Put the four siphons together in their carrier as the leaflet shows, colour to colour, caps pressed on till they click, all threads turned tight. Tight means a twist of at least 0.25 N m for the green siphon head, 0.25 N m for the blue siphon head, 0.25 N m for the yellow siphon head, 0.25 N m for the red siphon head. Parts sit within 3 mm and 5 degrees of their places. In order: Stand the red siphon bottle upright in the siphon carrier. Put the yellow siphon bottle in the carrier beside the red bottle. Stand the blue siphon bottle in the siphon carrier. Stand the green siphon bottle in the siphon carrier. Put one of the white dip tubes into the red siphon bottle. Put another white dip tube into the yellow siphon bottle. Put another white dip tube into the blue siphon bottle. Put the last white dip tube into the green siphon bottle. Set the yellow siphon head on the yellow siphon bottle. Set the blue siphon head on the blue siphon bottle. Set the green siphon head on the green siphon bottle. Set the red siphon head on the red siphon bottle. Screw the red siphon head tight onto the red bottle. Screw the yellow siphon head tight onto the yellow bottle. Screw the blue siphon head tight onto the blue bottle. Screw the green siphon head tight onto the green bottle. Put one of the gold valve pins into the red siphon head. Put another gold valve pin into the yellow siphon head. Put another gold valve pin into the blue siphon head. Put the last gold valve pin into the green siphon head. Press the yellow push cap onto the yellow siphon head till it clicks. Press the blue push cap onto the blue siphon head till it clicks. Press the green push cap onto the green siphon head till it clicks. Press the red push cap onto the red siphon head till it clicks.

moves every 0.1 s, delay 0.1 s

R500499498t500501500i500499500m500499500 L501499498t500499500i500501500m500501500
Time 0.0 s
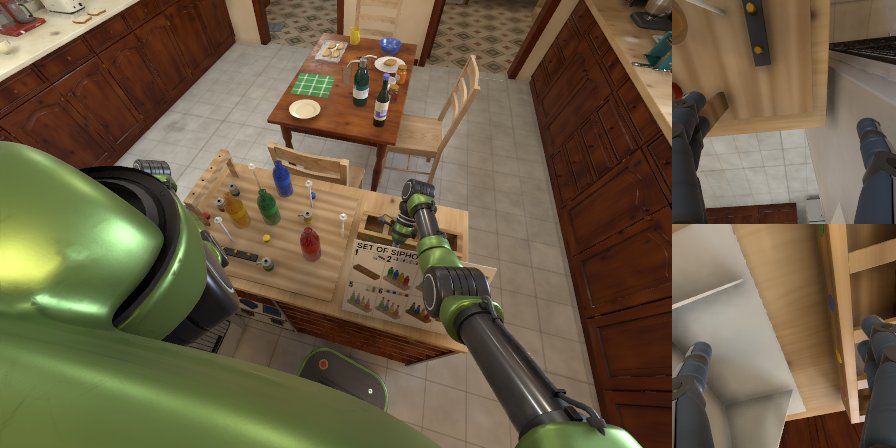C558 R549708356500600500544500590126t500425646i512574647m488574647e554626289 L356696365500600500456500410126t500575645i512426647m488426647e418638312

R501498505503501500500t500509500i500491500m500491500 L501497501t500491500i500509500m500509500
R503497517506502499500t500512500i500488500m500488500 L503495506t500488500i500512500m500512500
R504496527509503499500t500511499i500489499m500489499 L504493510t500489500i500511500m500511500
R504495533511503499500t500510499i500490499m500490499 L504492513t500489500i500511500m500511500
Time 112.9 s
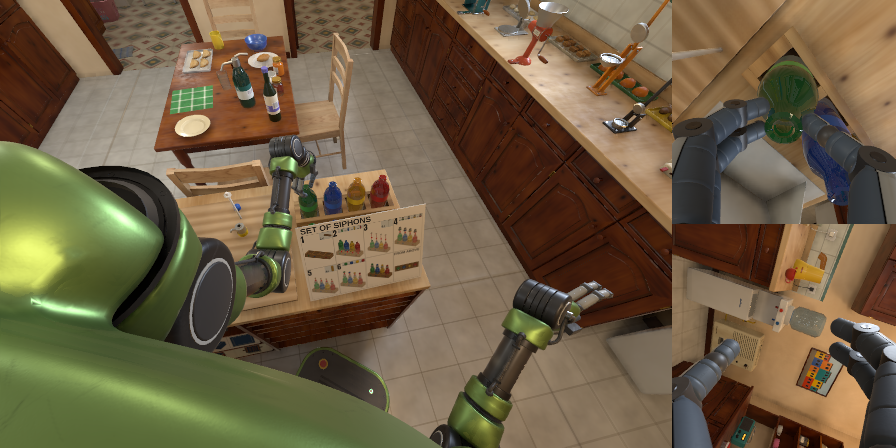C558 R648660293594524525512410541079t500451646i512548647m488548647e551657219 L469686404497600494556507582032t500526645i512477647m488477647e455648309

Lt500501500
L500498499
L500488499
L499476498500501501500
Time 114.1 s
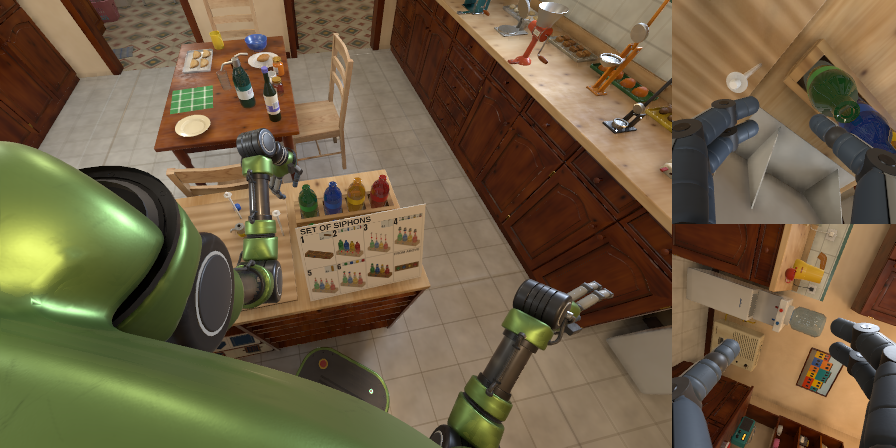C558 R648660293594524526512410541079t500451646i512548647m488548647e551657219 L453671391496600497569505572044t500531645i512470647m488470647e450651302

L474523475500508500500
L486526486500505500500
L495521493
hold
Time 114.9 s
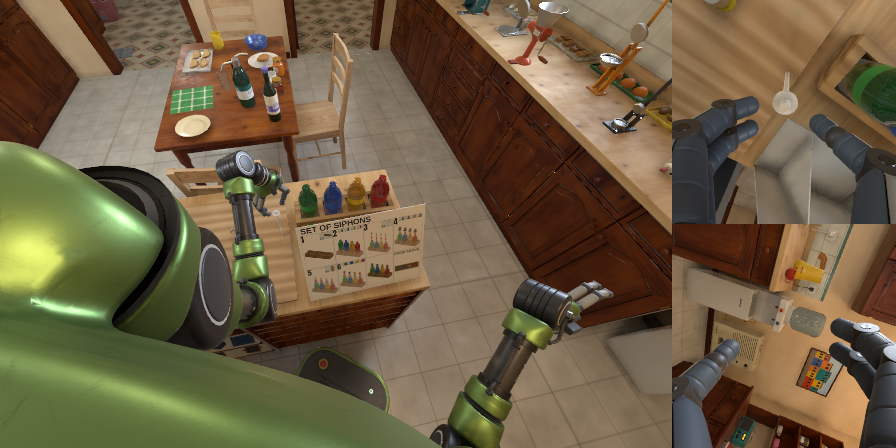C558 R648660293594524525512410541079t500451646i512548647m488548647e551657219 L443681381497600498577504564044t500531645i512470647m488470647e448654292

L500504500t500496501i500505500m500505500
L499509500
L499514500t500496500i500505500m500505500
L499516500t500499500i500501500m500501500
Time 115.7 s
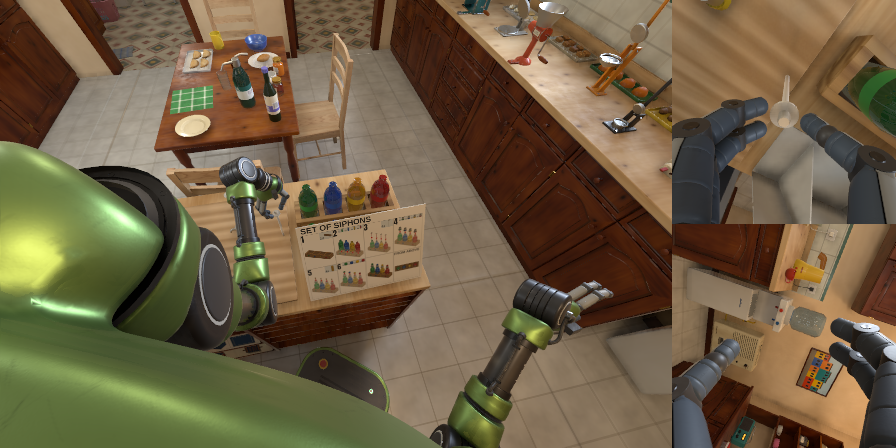C558 R648660293594524525512410541079t500451646i512548647m488548647e551657219 L442687382497600498577504564028t500523645i512478646m488478646e448655290

hold
Lt500503501
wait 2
Lt500496500i500504500m500504500
hold
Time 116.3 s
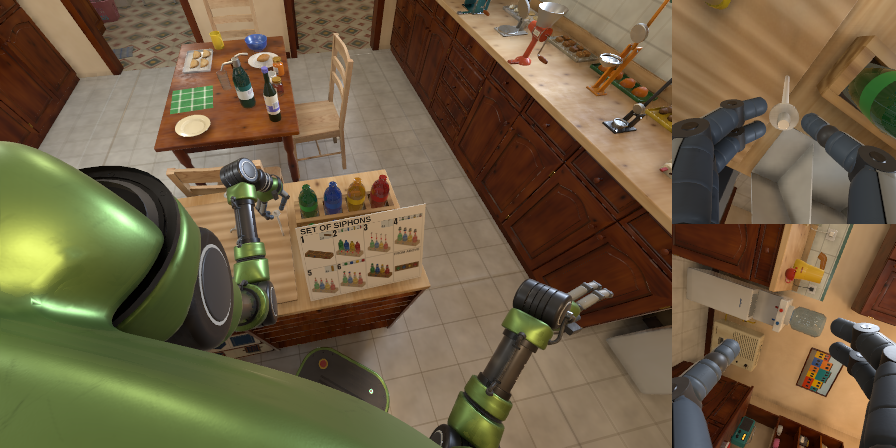C558 R648660293594524525512410541079t500451646i512548647m488548647e551657219 L442688382497600497577504564030t500524645i512477646m488477646e448655290

Lt500496500i500504500m500504500
Lt500496500i500504500m500504500
Lt500496500i500504500m500504500
Lt500496500i500504500m500504500
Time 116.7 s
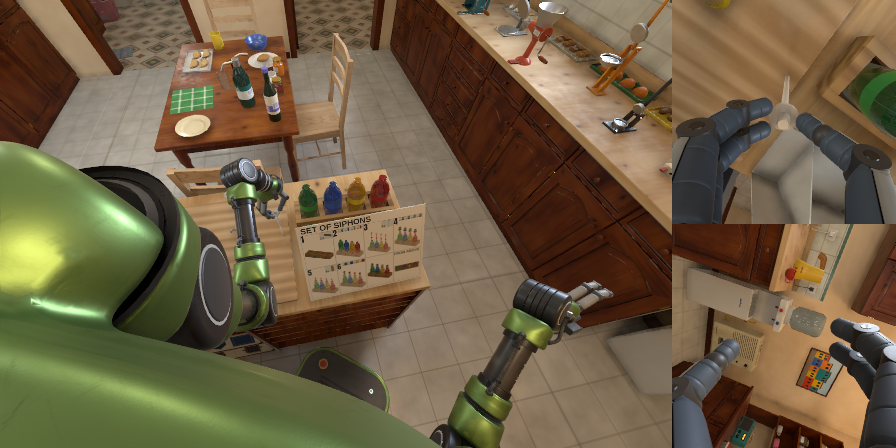C558 R648660293594524525512410541079t500451646i512548647m488548647e551657219 L442688382497600498577504564019t500519645i512482646m488482646e448655290

Lt500496500i500504500m500504500
Lt500496500i500504500m500504500
Lt500501500i500504500m500499500
Lt500498499i500502499m500502499
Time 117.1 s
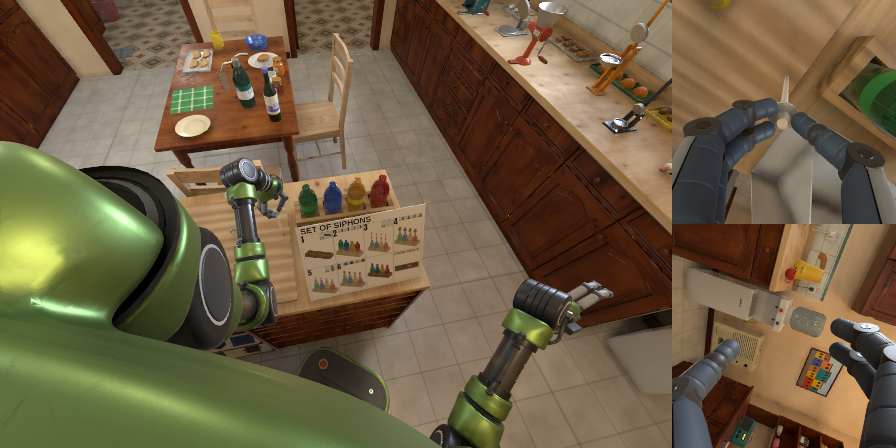C558 R648660293594524525512410541079t500451646i512548647m488548647e551657219 L442688382497600498577504564011t500514645i512486646m488486647e448655290

Lt500494497i500504498m500505498
Lt500490496i500506497m500508497
L500492499t500493497i500505498m500506498
L500480499t500493498
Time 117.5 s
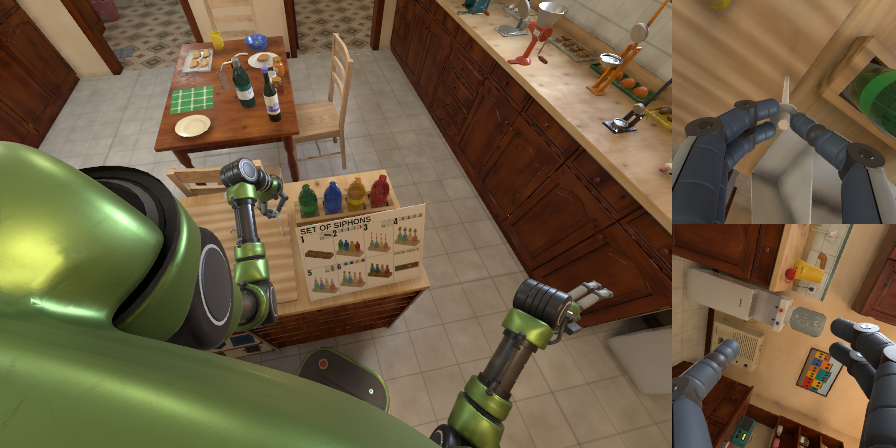C558 R648660293594524525512410541079t500451646i512548647m488548647e551657219 L443688382497600497577504564010t500514644i512488646m488486646e448655290

L510468498
L527460497
L545458497
L557461497500501500500
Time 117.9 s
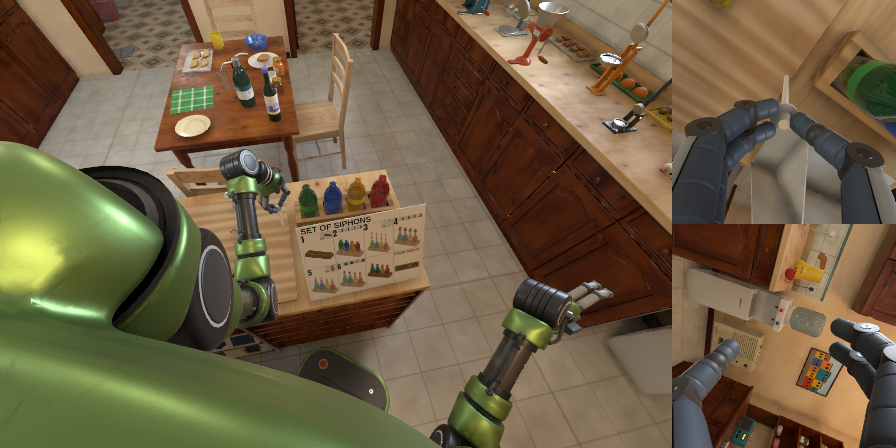C558 R648660293594524525512410541079t500451646i512548647m488548647e551657219 L447678381497600498577504564009t500513645i512487646m488486646e448654292

L564464498
L567467501
L567468504
L567468507
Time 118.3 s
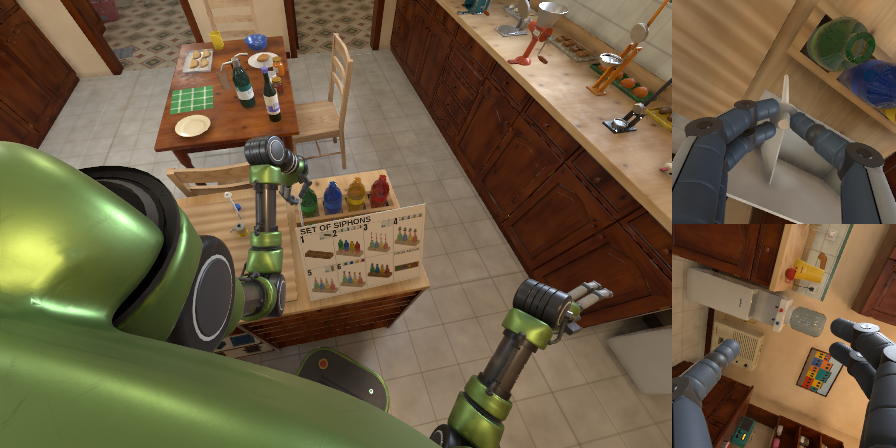C558 R648660293594524525512410541079t500451646i512548647m488548647e551657219 L467667382496600498577504564009t500513645i512487646m488486646e452653296

L566468511
L566468514
L565469517
L564468520
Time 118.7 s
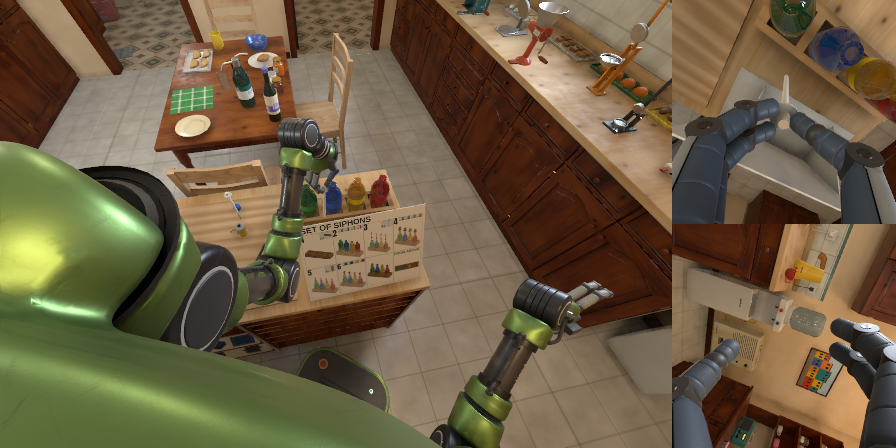C558 R648660293594524525512410541079t500451646i512548647m488548647e551657219 L489657386496600497577504564009t500513645i512487646m488486646e460650305

L563468524
L561468527
L560468530
L558468532500501499500
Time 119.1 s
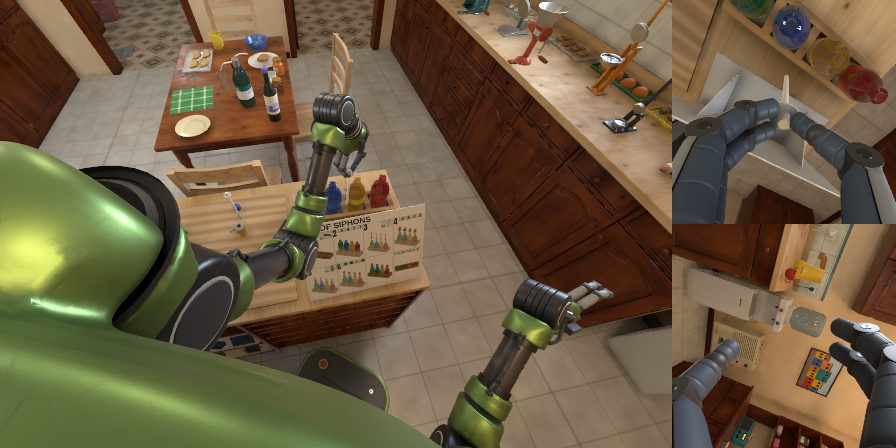C558 R648660293594524525512410541079t500451646i512548647m488548647e551657219 L509647394496600497577505563009t500513645i512487646m488486646e470642317

L556468535t500492497i500506498m500507498
L554468538t500491497i500507498m500508498
L552471539t500490496i500508497m500509497
L548475539
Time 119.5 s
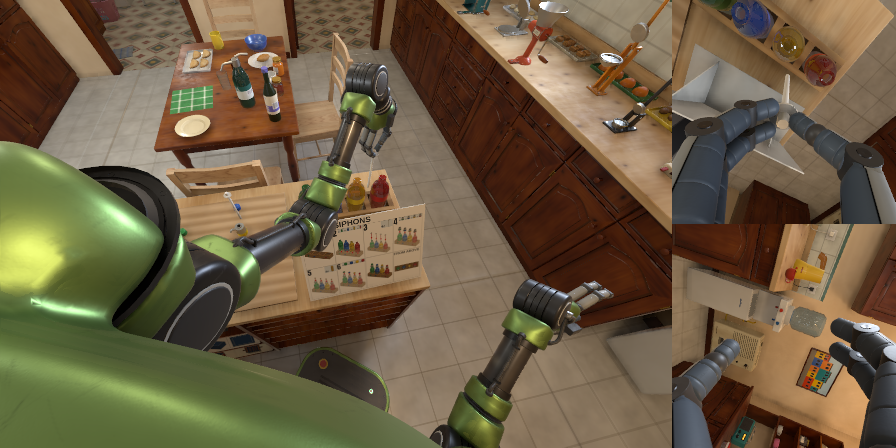C558 R648660293594524525512410541079t500451646i512548647m488548647e550657218 L527637406497600497578505563009t500513645i512487646m488486647e481629329

L538488532
L524504521
L511514511
L503513504
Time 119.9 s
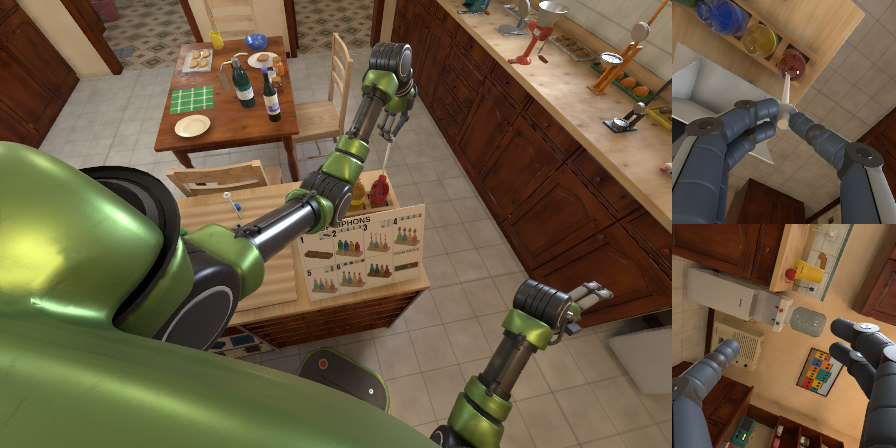C558 R647660293594524525512410541079t500451646i512548647m488548647e550657218 L539634416497600497578505563009t500513645i512487646m488486647e489615338

hold
L499502499501500500500
hold
hold
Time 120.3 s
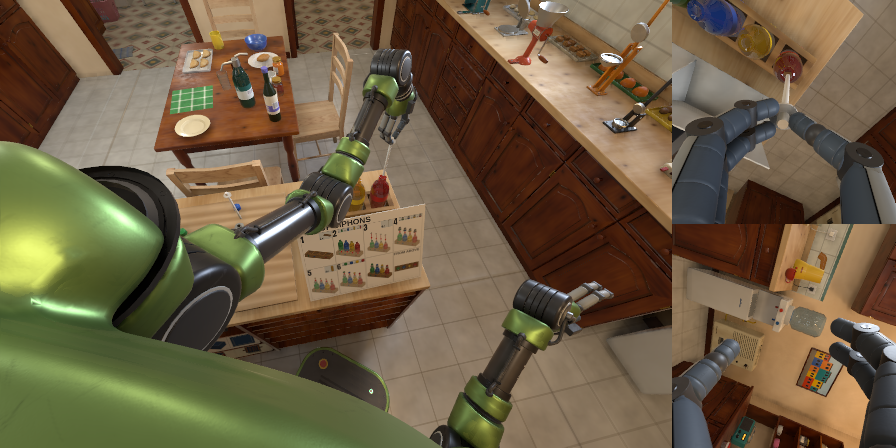C558 R648660293594524525512410541079t500451646i512548647m488548647e550657218 L540637417497600497578504563009t500513645i512487646m488486647e490615337

L499502500
L498505500499500500500
L498512500
L498520499
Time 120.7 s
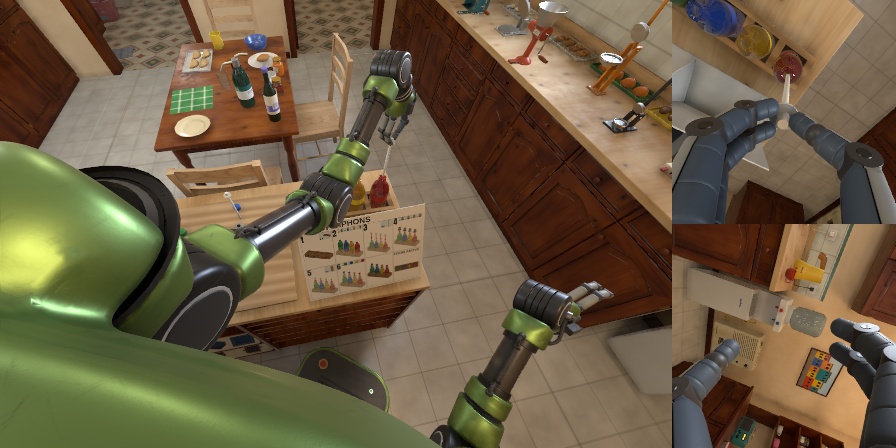C558 R647660293594524526512410541079t500451646i512548647m488548647e550657218 L539638417497600497578504563009t500513645i512487646m488486647e489615337

L499533499
L499546499
L499556499
L499563499
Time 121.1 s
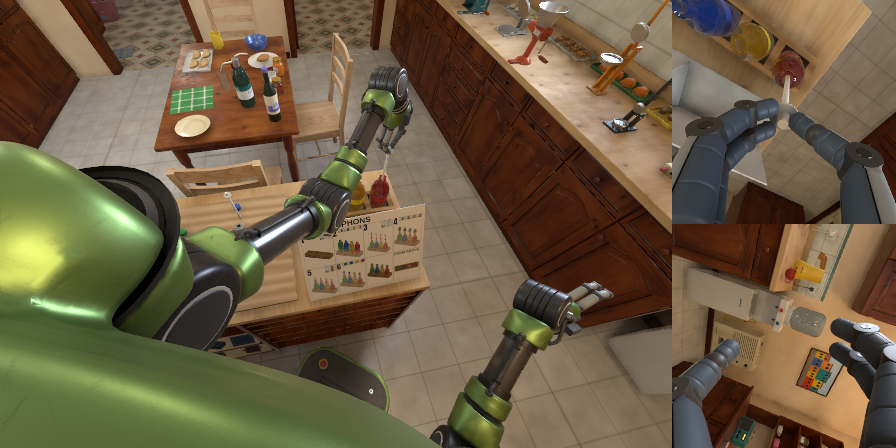C558 R648660293594524526512410541079t500451646i512548647m488548647e550657218 L539649417497600496578505563009t500513645i512487646m488486647e488618336

L499563499
L499561498
L499551498
L499541498
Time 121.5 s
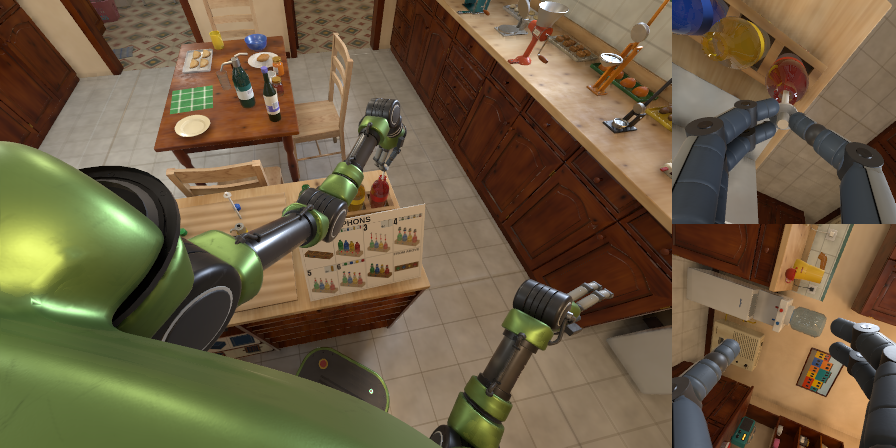C558 R648660293594524526512410541079t500451646i512548647m488548647e550657218 L539670417497600496578505563009t500513645i512487646m488486647e487623332

L499527499
L499517499
hold
hold
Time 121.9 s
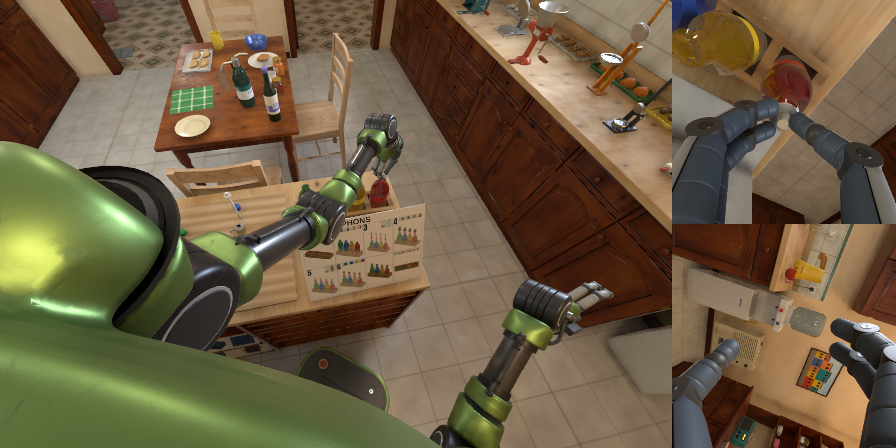C558 R647660293594524526512410541079t500451646i512548647m488548647e550657218 L539679417497600496578505563009t500513645i512487646m488486647e486624331

hold
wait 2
Lt500495498i500504498m500505498
Lt500504500i500496500m500497500
Lt500510501i500490500m500492500
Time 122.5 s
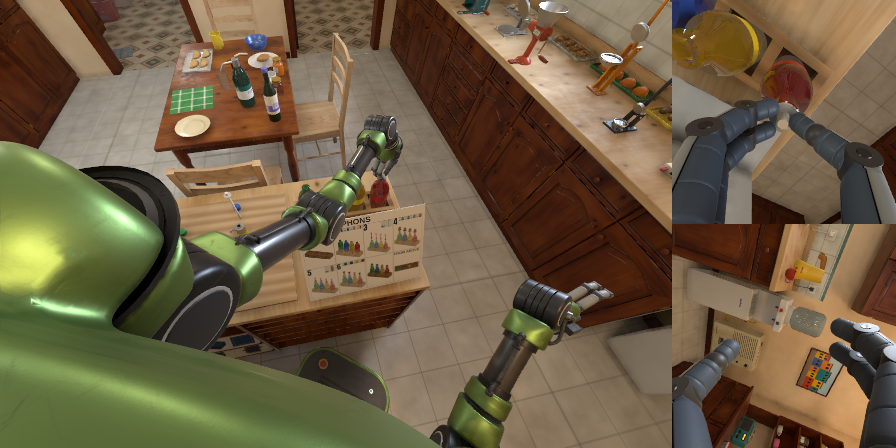C558 R648660293594524525512410541079t500451646i512548647m488548647e550657218 L539679417497600497578505563009t500513645i512487646m488486647e486624331

Lt500512501i500490501m500491500
Lt500508501
Li500497500
hold
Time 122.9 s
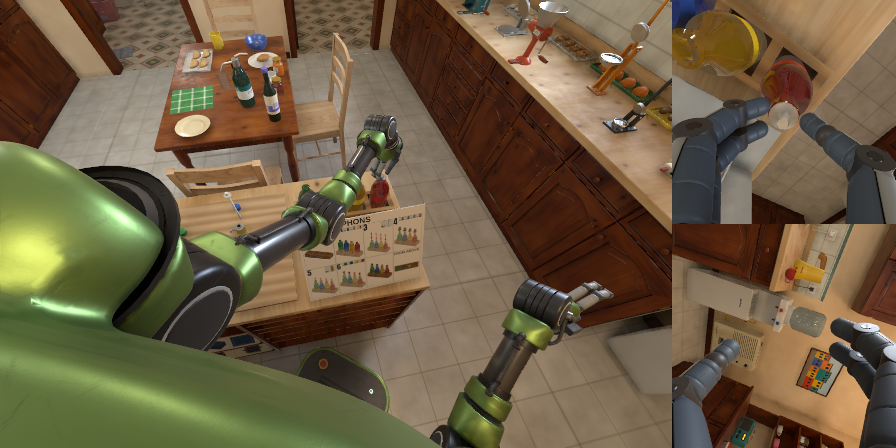C558 R648660293594524525512410541079t500451646i512548647m488548647e550657218 L539679417497600497578505563028t500524646i512478647m488478647e486624331

L499497499
L498487499
L494475498
L476472496501500501500
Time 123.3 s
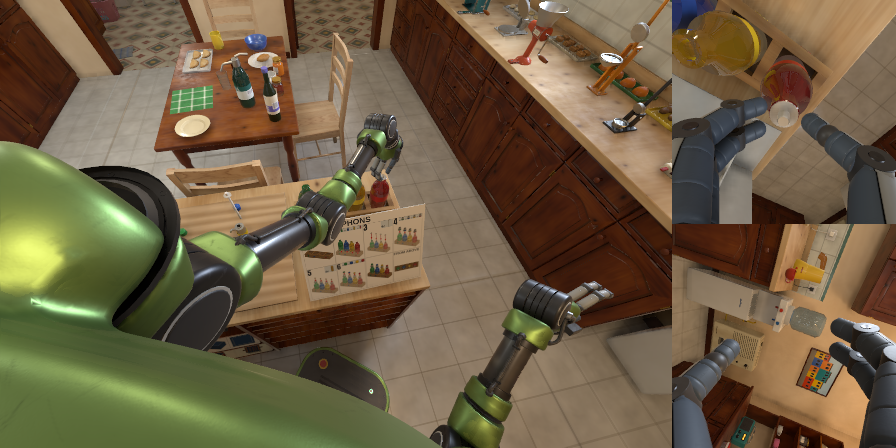C558 R647660293594524525512410541079t500451646i512548647m488548647e550657218 L539677417497600497578505563030t500524646i512477646m488477647e486625331

L455477494
L437487492
L428495492500501500500
L425500491
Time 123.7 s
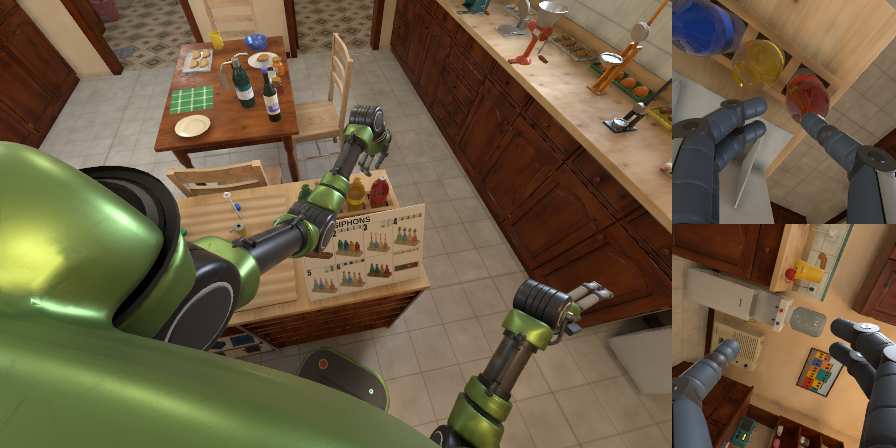C558 R647660293594524526512410541079t500451646i512548647m488548647e550657218 L525671416496600498578504563030t500524646i512477646m488477647e480630329

L424502491
L424503491
L424503491
L425503491
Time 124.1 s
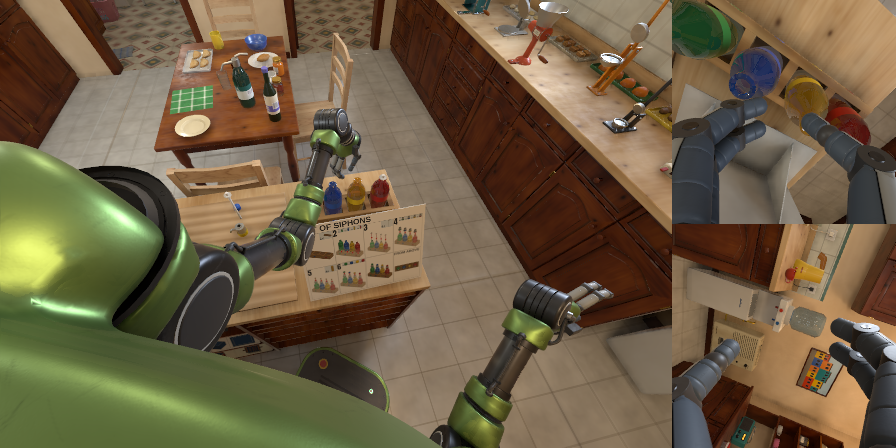C558 R648660293594524526512410541079t500451646i512548647m488548647e551657218 L501672413497600498578504562030t500524646i512477646m488477647e469638323

L425502491
L425502492
L425502491
L425503491
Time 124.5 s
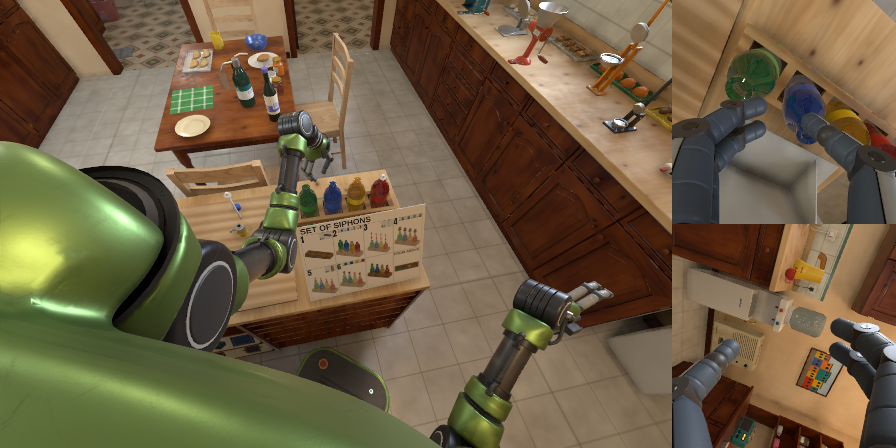C558 R648660293594524526512410541079t500451646i512548647m488548647e551657219 L477673411497600498578504562030t500524646i512477646m488477647e458642319

L424503491500501500500
L425502491
L425503491
L425503491
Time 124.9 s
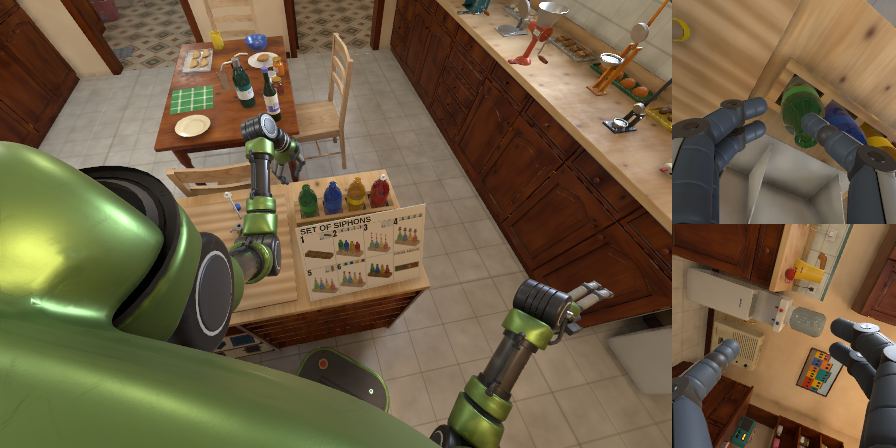C558 R648660293594524526512410541079t500451646i512548647m488548647e551657219 L453674408497600498579504562030t500524646i512477646m488477647e449644317

L425503491
L425502491
L425502491
L425502491
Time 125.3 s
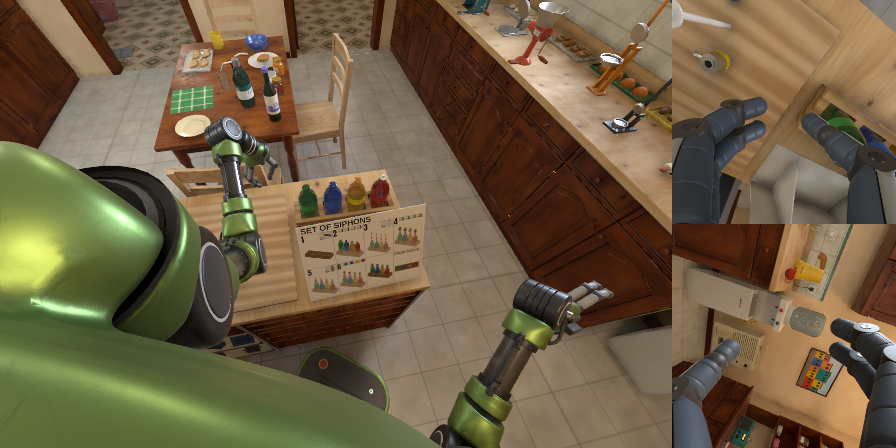C558 R648660293594524526512410541079t500451646i512548647m488548647e551657219 L429675406497600498579504561030t500524646i512477646m488477647e440644316

L425502491
L429503491
L436504492
L453510494
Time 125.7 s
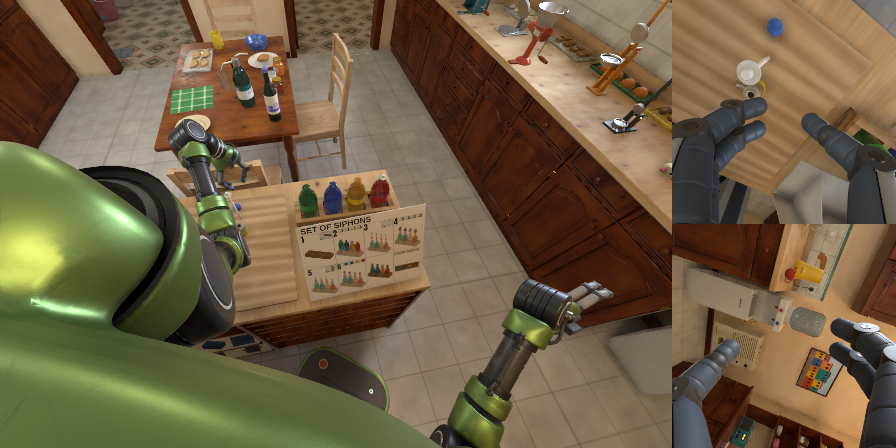C558 R648660293594524526512410541079t500451646i512548647m488548647e551657219 L405676403497600498579504561030t500524646i512477646m488477647e430640318

L470515496
L486514497
hold
hold
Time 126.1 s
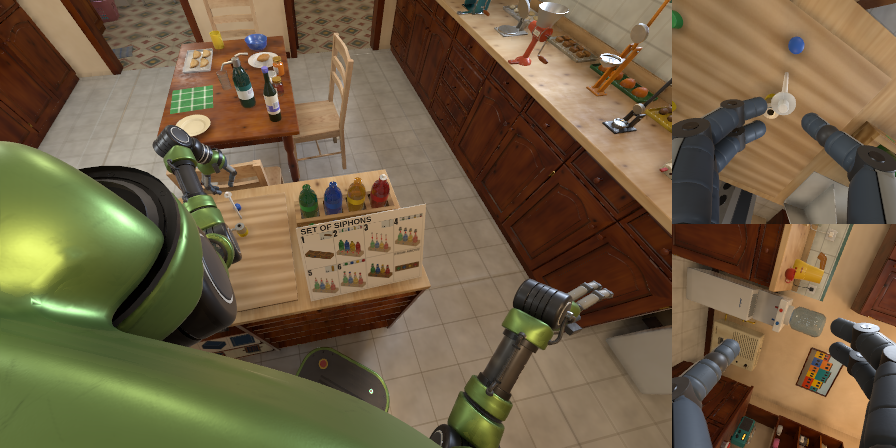C558 R648660293594524526512410541079t500451646i512548647m488548647e551657219 L395681402497600497579504561030t500524646i512477646m488477647e425638318

hold
L500499498
hold
L500501498
L501506498500501500500
L501511497
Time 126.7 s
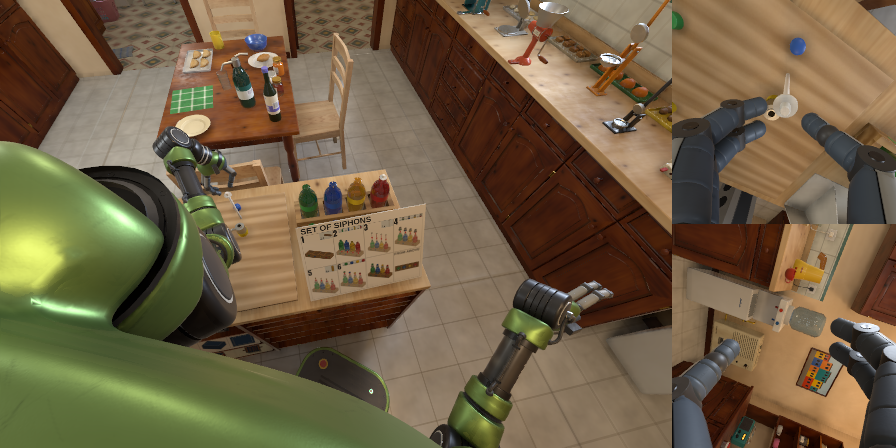C558 R648660293594524525512410541079t500451646i512548647m488548647e551657219 L395681402497600498579504561030t500524646i512477646m488477647e425638318

L501515498
L501515498
L500513498
L500508498
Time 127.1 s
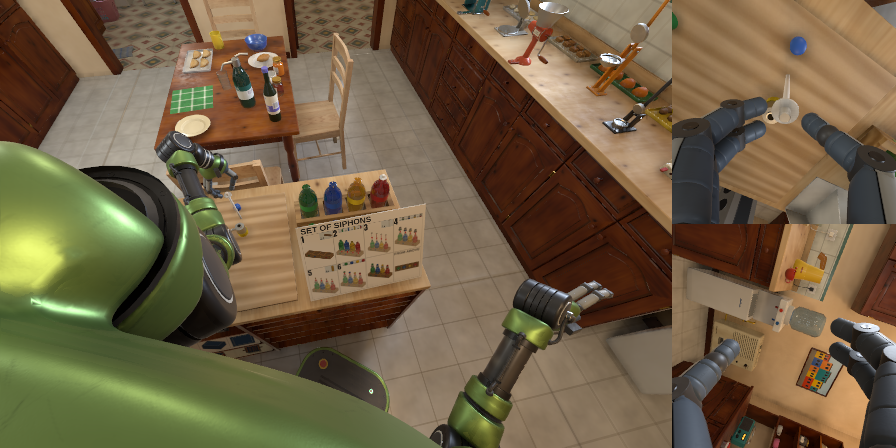C558 R648660293594524525512410541079t500451646i512548647m488548647e551657219 L395686402497600497579504561030t500524646i512477646m488477647e425639318

hold
hold
hold
L501499499
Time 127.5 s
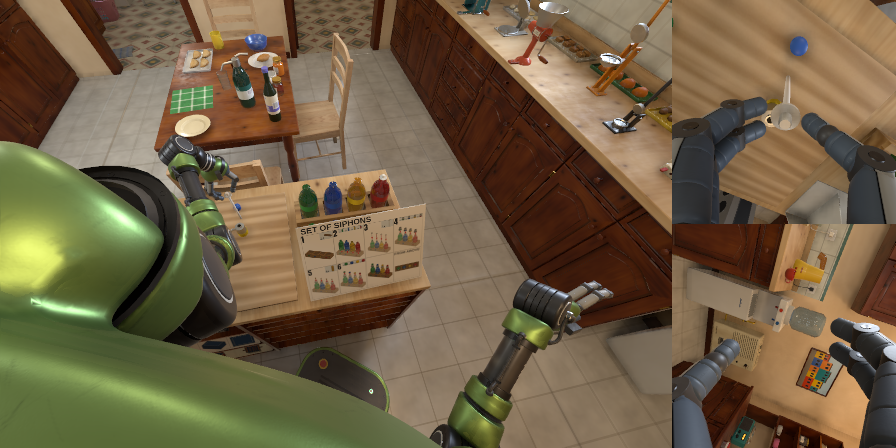C558 R648660293594524525512410541079t500451646i512548647m488548647e551657219 L395688402497600497579504561030t500524646i512477646m488477647e425639317

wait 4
L501499498
hold
hold
Lt500494500i500505500m500505500
hold
Lt500494500i500505500m500505500
Lt500494500i500505500m500505500
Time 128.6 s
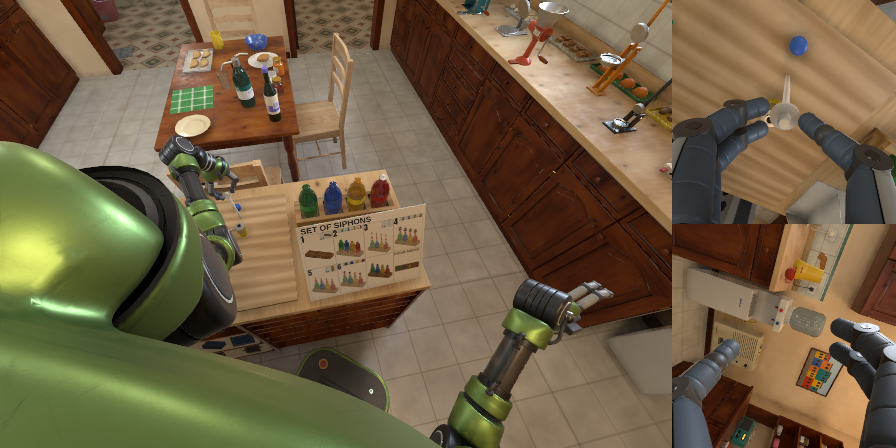C558 R648660293594524525512410541079t500451646i512548647m488548647e551657219 L395688402497600497579504561023t500520646i512480647m488480647e425639317

Lt500494500i500505500m500505500
Lt500494500i500505500m500505500
Lt500498499i500501500m500501500
L501499499t500494497i500504498m500504498
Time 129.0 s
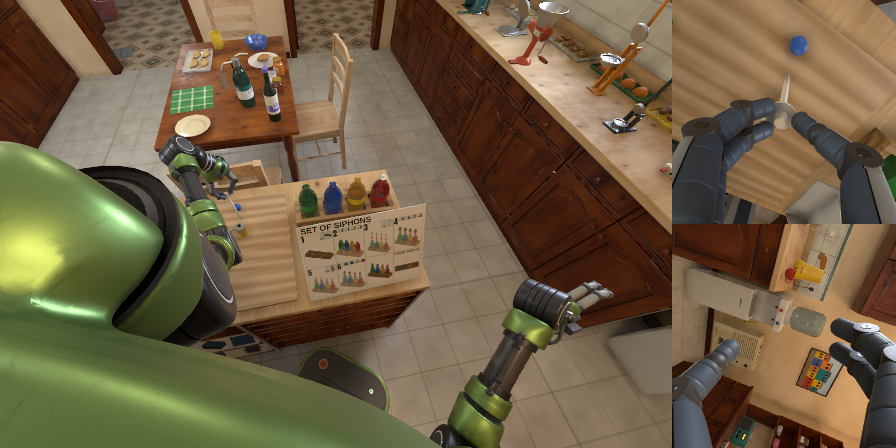C558 R648660293594524525512410541079t500451646i512548647m488548647e551657219 L395688402497600498579504561013t500515646i512484647m488484647e425639317

L501493499t500493497i500506498m500506498
L501480499t500493497i500506498m500507498
L507465499t500492497i500507498
L518452500t500491497i500508497m500508497
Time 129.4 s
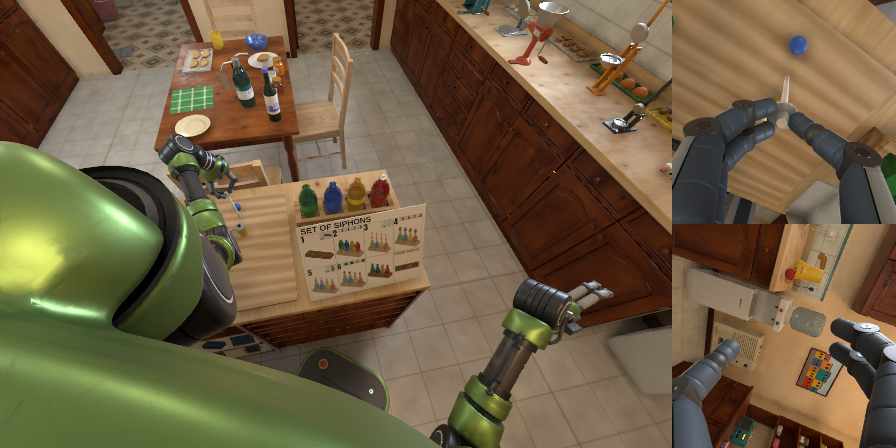C558 R648660293594524525512410541079t500451646i512548647m488548647e551657219 L395686402497600497579504561009t500512645i512486647m488485647e425639317

L532447501
L545448502t500490496i500509497m500509497
L554452503t500489495m500510496
L559455503
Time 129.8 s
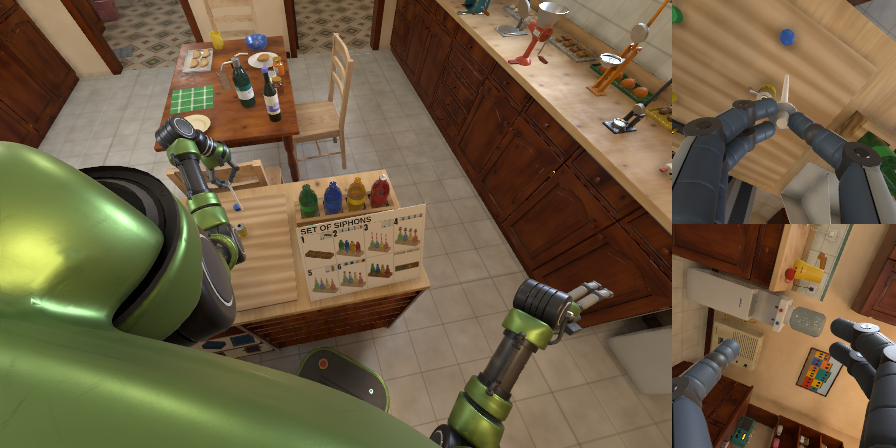C558 R648660293594524525512410541079t500451646i512548647m488548647e551657219 L403671403496600498579504561009t500512645i512486647m488485647e428639319

L561457504
L561458503500499499500
L561458504
L562458503
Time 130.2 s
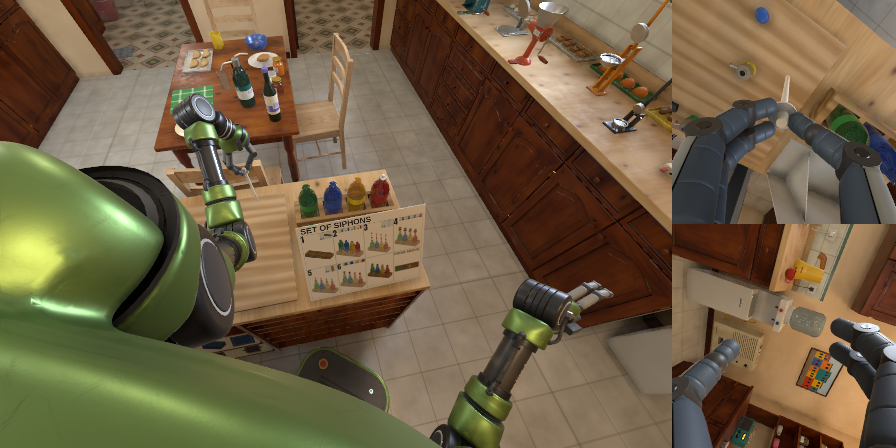C558 R648660293594524525512410541079t500451646i512548647m488548647e551657219 L422657404496600498579504561009t500512645i512486647m488485647e435639322

L562458504
L562458504
L563459504
L564461504
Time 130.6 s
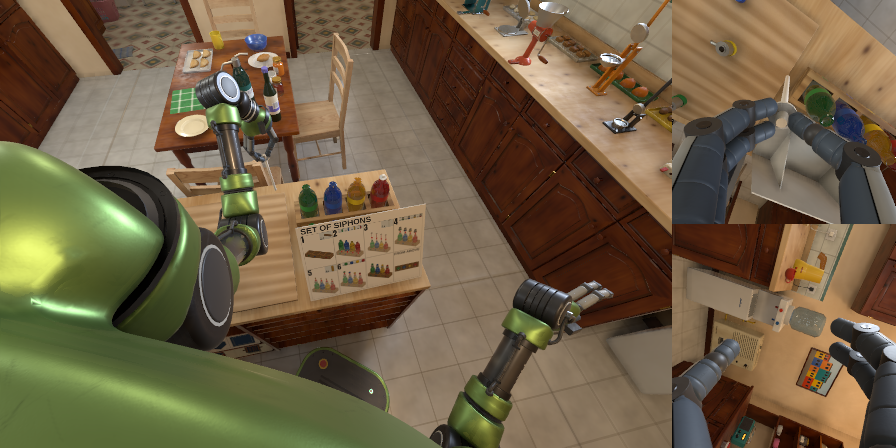C558 R648660293594524525512410541079t500451646i512548647m488548647e551657219 L442644406497600498579504561009t500512645i512486647m488485647e442636327

L566465504
L568471504
L570479504
L572486504500499500500
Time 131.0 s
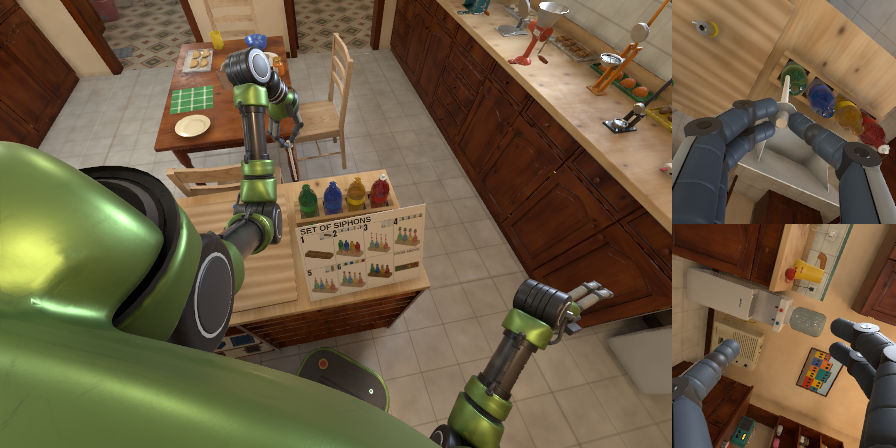C558 R648660293594524525512410541079t500451646i512548647m488548647e551657219 L463632408497600498579504561009t500512645i512486647m488485647e451632333

L573491504
L574494505
L574497504
L574499505
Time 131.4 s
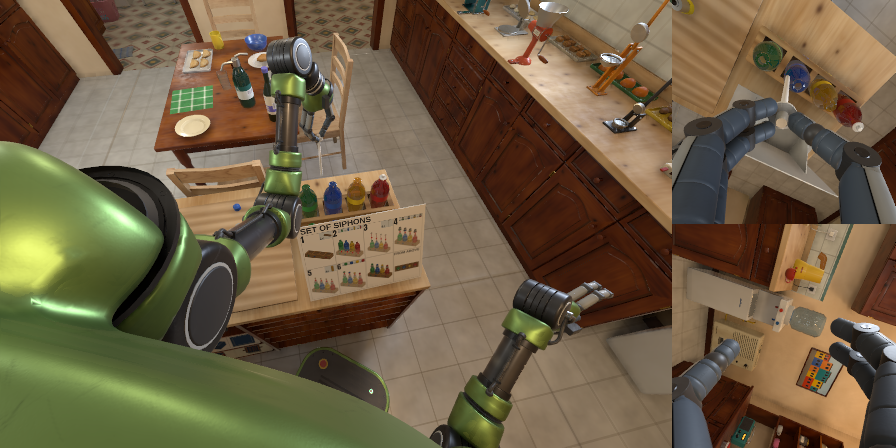C558 R648660293594524525512410541079t500451646i512548647m488548647e551657218 L486629410496600497578505562009t500512645i512486647m488485647e463628336

L570502504
L563507504
L548515502
L529523501
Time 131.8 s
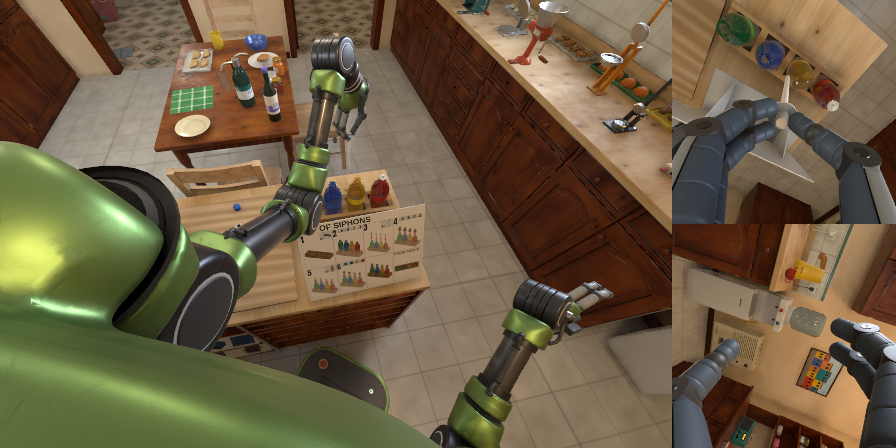C558 R648660293594524525512410541079t500451646i512548647m488548647e550657218 L509630412496600497578505562009t500512645i512486647m488485647e475624337

L513523500
hold
hold
L499502498
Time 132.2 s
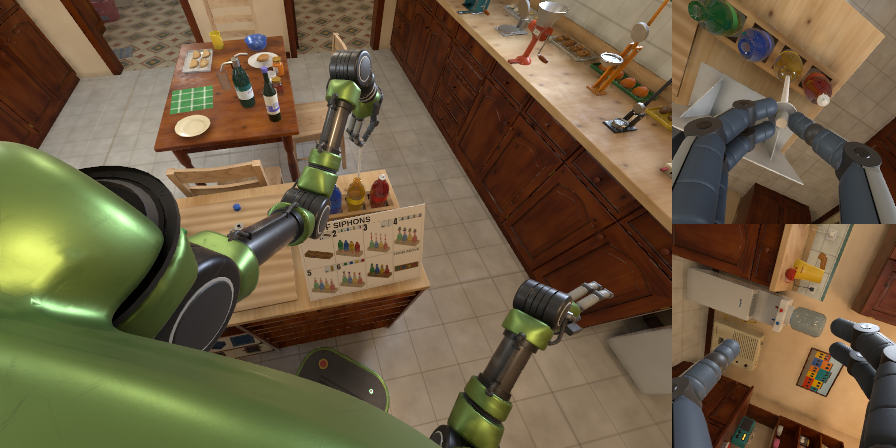C558 R647660293594524525512410541079t500451646i512548647m488548647e550657218 L516636413497600497578504562009t500512645i512486647m488485647e477625335

hold
hold
hold
hold
hold
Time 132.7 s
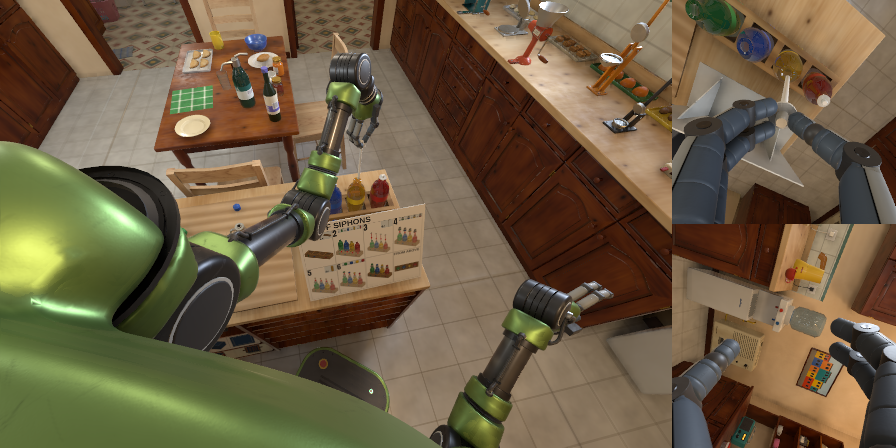C558 R648660293594524525512410541079t500451646i512548647m488548647e550657218 L516637413497600498578504562009t500512645i512486647m488485647e477626334

L498499499
hold
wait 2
L500502500500500501500
L500505500
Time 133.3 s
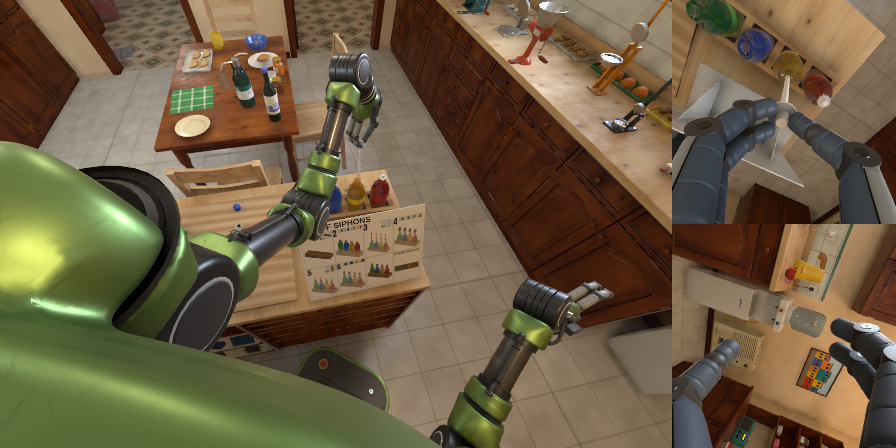C558 R648660293594524525512410541079t500451646i512548647m488548647e550657218 L516637413497600497578504562009t500512645i512486647m488485647e477626334

L500512500500500502500
L500520500500500501500
L499533499
L499546499
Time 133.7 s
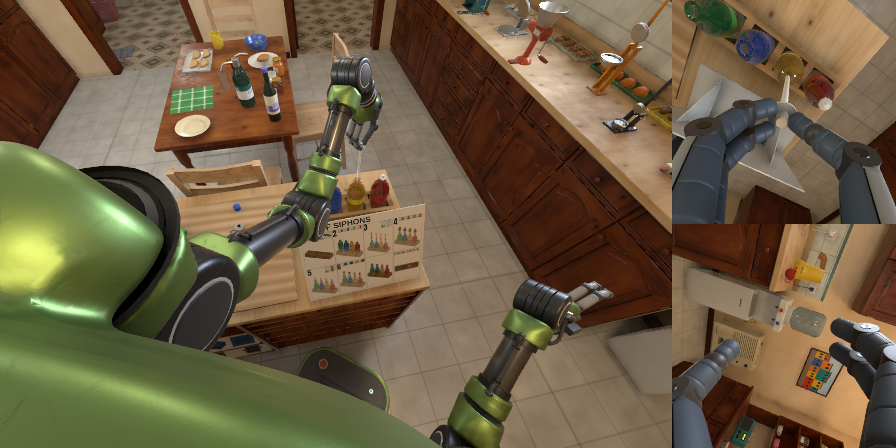C558 R648660293594524525512410541079t500451646i512548647m488548647e550657218 L516640413495600497578505562009t500512645i512486647m488485647e477626334

L499557499
L499562499
L499564499
L499561498
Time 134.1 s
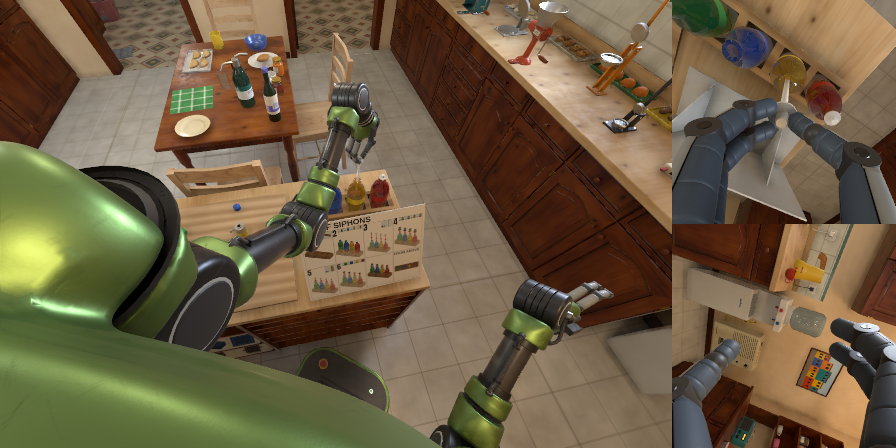C558 R648660293594524526512410541079t500451646i512548647m488548647e550657218 L516657413495600497578506562009t500512645i512486647m488485647e476632329

L499552499
L499541498
L499528499
L500517498
